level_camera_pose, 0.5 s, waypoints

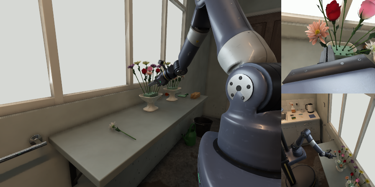R 64 122 860, -67 49 56, 44 -35 83, 3. Base. Camera 324, 0 21 98, 100 0 0
R516530465433549556544465583003 B500500500

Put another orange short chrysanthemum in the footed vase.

R517534470433549556544465583005
